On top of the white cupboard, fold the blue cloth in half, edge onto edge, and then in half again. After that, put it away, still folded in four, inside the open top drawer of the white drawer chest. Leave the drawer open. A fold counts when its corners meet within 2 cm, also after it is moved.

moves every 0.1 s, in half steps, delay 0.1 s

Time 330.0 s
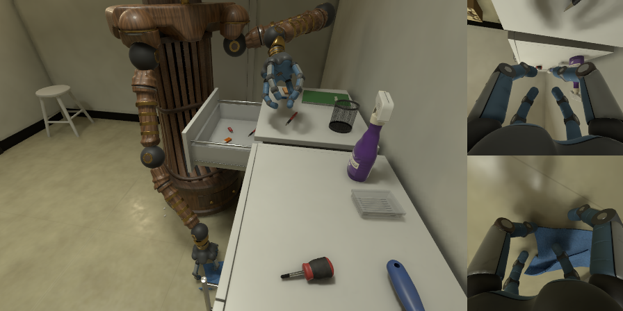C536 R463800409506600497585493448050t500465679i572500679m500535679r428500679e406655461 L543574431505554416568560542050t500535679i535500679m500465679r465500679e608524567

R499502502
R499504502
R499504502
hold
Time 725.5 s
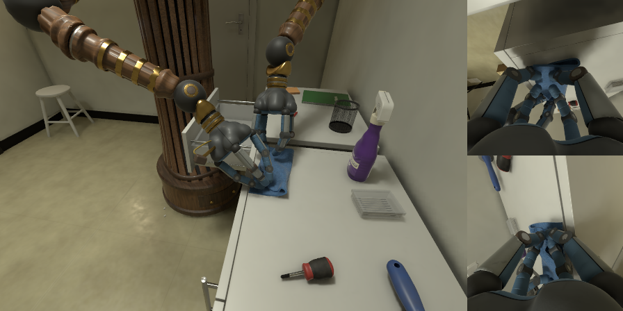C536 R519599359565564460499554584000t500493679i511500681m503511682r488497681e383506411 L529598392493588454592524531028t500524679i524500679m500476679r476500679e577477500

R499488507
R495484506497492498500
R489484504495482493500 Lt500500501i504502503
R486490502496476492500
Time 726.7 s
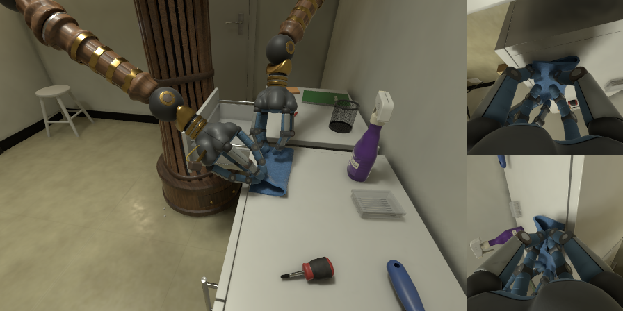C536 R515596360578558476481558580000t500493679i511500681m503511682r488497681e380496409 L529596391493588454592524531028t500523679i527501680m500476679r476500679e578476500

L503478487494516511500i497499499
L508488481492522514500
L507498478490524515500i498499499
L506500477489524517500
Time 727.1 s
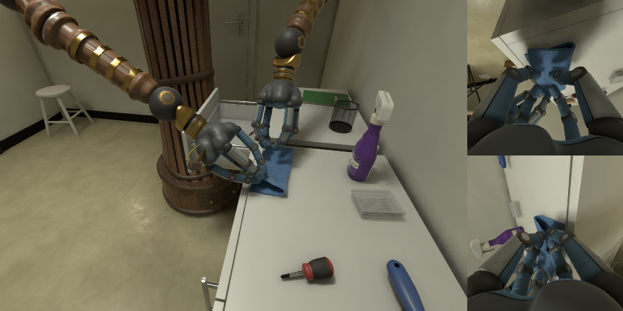C536 R515596361578558476481558580000t500493679i511500681m503511682r488497681e380495409 L529591388482586452593530520028t500523679i525500680m500476679r476500679e581476503

L507500478488524516500e516608535
L507500478489524514500e504616534
L507504475489522514500e485608516
L504514472491516511500e470582496
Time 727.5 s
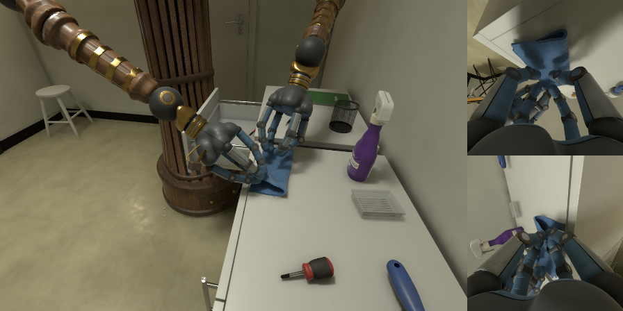C536 R515596360578558476481558580000t500493679i511500681m503511682r488497681e379495409 L530591382463579451591542501028t500523679i525500679m500476679r476500679e584496510

R499498502 L499526476i499500500
L497528485
L498522496
L502512504
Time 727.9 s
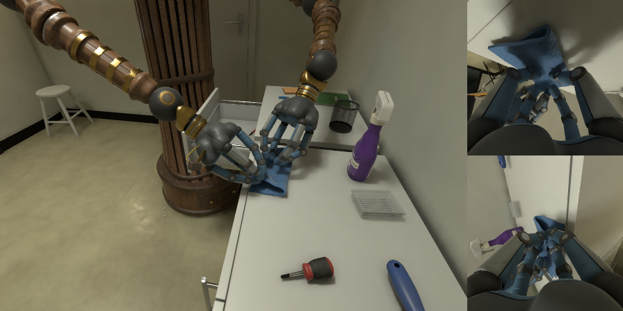C536 R515596360578558476481558580000t500493679i511500681m503511682r488497681e379495409 L529596377456576452588547493028t500523679i524500679m500476679r476500679e579508508

L502502504
Li501501500
Lt500502501
hold
L500498503
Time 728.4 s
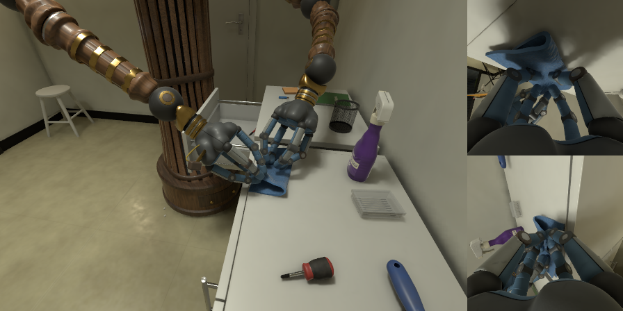C536 R515596360578558476481558580000t500493679i511500681m503511682r488497681e379495409 L530598377456575451588547493027t500522678i523499678m500476679r476500679e578509509

L500494503t500503501i502502501
L500492503
L500488503
L500488503
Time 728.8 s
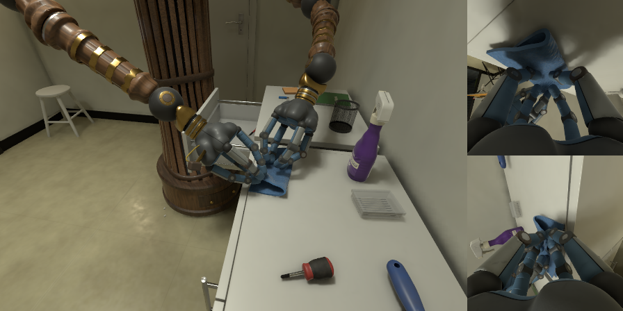C536 R515596360578558476481558580000t500493679i511500681m503511682r488497681e379495409 L530597377456576451588546493029t500524679i524500679m500476679r476500679e578509509

R502498501 L500488503
R500498500 Lt500499500i500499500
R498498499
hold
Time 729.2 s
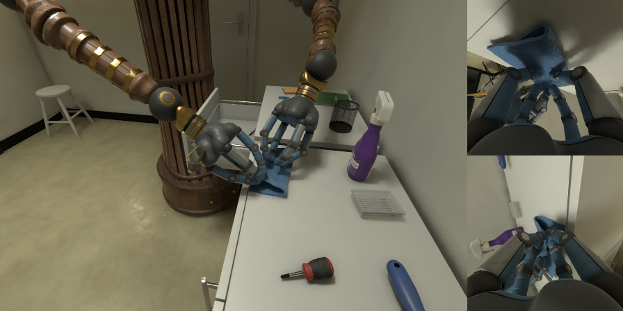C536 R515596360578558476481558580000t500493679i511500681m503511682r488497681e380495409 L530595377456576451588546493029t500525679i524500679m500476679r476500679e579508509

R500498500
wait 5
L500496503
hold
hold
hold
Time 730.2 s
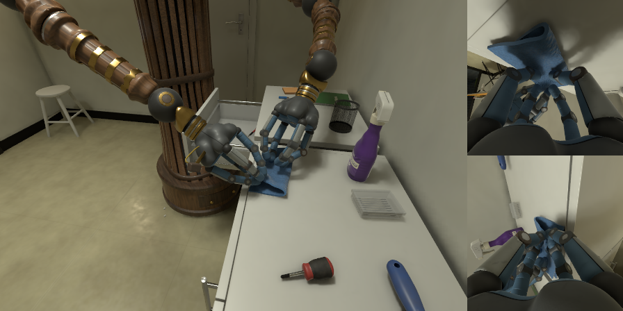C536 R515596359578558476481558580000t500493679i511500681m503511682r488497681e380495409 L530595376456576451588546493028t500524679i524500679m500476679r476500679e579507509

R500498500
R498498499
R498496499
R498496499
R498498499
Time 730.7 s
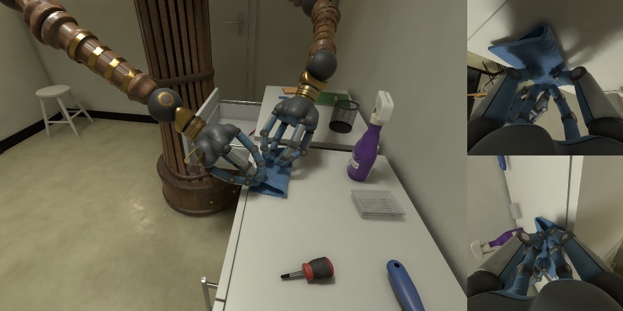C536 R515596359578558476481558580000t500493679i511500681m503511682r488497681e380495409 L530595376456576451588546493028t500524679i524500679m500476679r476500679e579507509

hold
hold
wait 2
L499500504
L499504504
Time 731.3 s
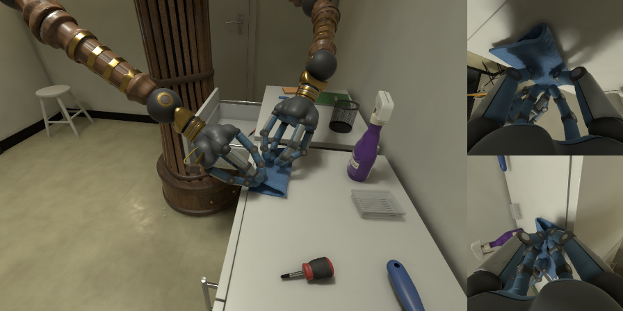C536 R514596358578558476481558580000t500493679i511500681m503511682r488497681e380495409 L530595376456576451588546493028t500524679i524500679m500476679r476500679e579507509

L500508503
L500508503
L500506503
hold
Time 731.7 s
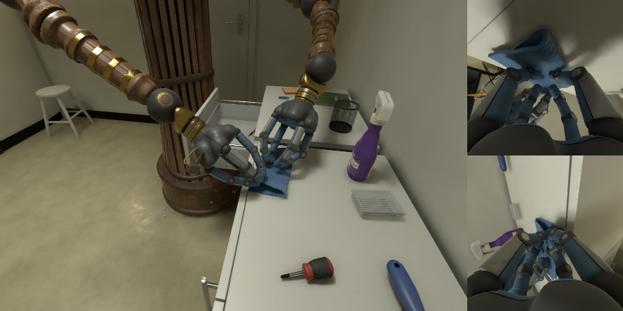C536 R514596358578558476481558580000t500493679i511500681m503511682r488497681e380495409 L530597377456576451588546493028t500524679i524500679m500476679r476500679e578509509

L499502504i500501500
Lt500501500
Li500501500
hold
Rt500531476i453500459m497450459r548503460
R503496502t500521484i464500471m497461470r537503472
R505496504t500502495i488500489m497487488r513503489 Lt500502501
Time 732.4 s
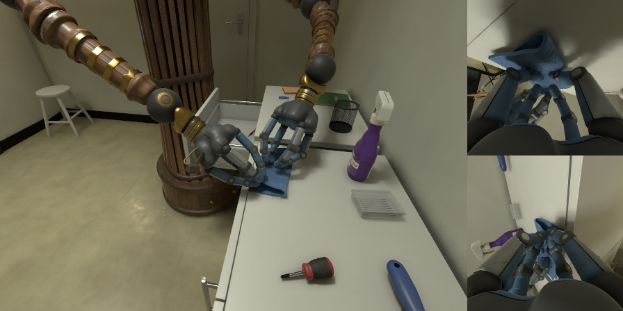C536 R514596358578558476481558580000t500493679i511500681m503511682r488497681e380495409 L530598377456576451588546493027t500523678i523499679m500476679r476500679e578509509

R505496504t500490499i506500497m497506496r495503497
R502494501t500488501i509500499m497508497r493504499 Li501502501
R500494497t500487503i510500501m497509499r493504500 Lt500502501
R498494496t500495501i506500501m498507500r494502501 Lt500503501
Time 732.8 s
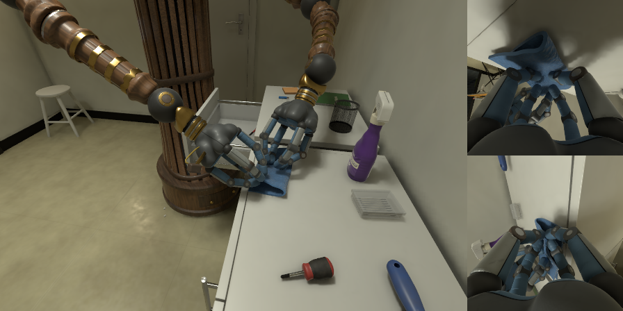C536 R515595358578558476481558580012t500485678i515500678m501516678r484499678e381494408 L530598377456576451588546493027t500523678i523499679m500476679r476500679e578509509

R495494496i501500500m500502500r498500500
R492496494t500501500m501499501r501499500 Li502502500
R489498489t500501500i499500500
R487498484 L500500503
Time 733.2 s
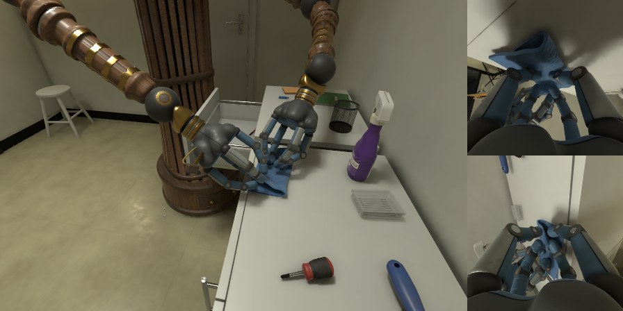C536 R514595356578558476481558580022t500479679i520500679m500521678r479500679e381493408 L530598377456576451588546493028t500524679i523500679m500476679r476500679e578509509

R486498482
R486498479
R488498480
R489498479 Li502501501
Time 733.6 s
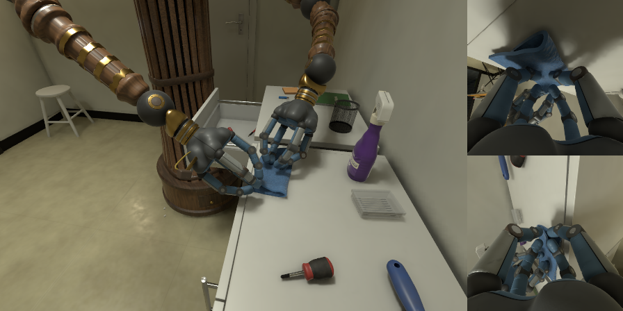C536 R511595352578558476481558580020t500480679i520500679m500520679r480500678e381491408 L530598377456576451588546493028t500524679i523500678m500476679r476500679e578509509

R489498479
R489498479
R490496477
R489496479 Lt500503502
